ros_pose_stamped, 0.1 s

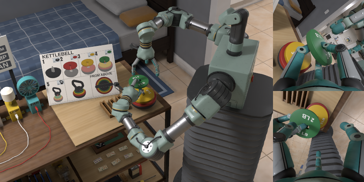R 469 -21 1081, 2 0 -100, -66 -75 -1, 127, tips 0 -72 147, 62 36 147, -62 36 147. L 499 30 1016, 5 -100 -6, -12 -7 99, 1, tips 0 13 145, 3 -6 145, -6 -3 146. Base. Camera -120 1348 2202, 33 -69 -65, -92 -40 -4
right_pose: {position: {x: 0.4687, y: -0.0211, z: 1.0805}, orientation: {x: -0.936, y: 0.352, z: -0.008, w: 0.004}}
right_gripper: {position: 0.1272}
right_thumb: {thumb_x: 0.0000, thumb_y: -0.0718, thumb_z: 0.1467}
right_index: {index_x: 0.0617, index_y: 0.0356, index_z: 0.1469}
right_middle: {middle_x: -0.0620, middle_y: 0.0360, middle_z: 0.1466}
left_pose: {position: {x: 0.4987, y: 0.0304, z: 1.0163}, orientation: {x: 0.729, y: -0.028, z: 0.057, w: 0.682}}
left_gripper: {position: 0.0011}
left_thumb: {thumb_x: 0.0000, thumb_y: 0.0125, thumb_z: 0.1448}
left_index: {index_x: 0.0028, index_y: -0.0056, index_z: 0.1450}
left_middle: {middle_x: -0.0060, middle_y: -0.0033, middle_z: 0.1457}
base: {forward: 0.0000, left: 0.0000, turn_left: 0.000}

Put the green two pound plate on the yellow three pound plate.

right_pose: {position: {x: 0.4806, y: 0.0022, z: 1.0802}, orientation: {x: -0.900, y: 0.436, z: -0.005, w: 0.000}}
right_gripper: {position: 0.1274}
right_thumb: {thumb_x: 0.0000, thumb_y: -0.0715, thumb_z: 0.1465}
right_index: {index_x: 0.0620, index_y: 0.0359, index_z: 0.1468}
right_middle: {middle_x: -0.0621, middle_y: 0.0360, middle_z: 0.1470}
left_pose: {position: {x: 0.4901, y: 0.0261, z: 1.0155}, orientation: {x: 0.710, y: -0.013, z: 0.044, w: 0.703}}
left_gripper: {position: 0.0336}
left_thumb: {thumb_x: 0.0000, thumb_y: -0.0132, thumb_z: 0.1281}
left_index: {index_x: -0.0278, index_y: 0.0165, index_z: 0.1131}
left_middle: {middle_x: 0.0261, middle_y: 0.0153, middle_z: 0.1140}
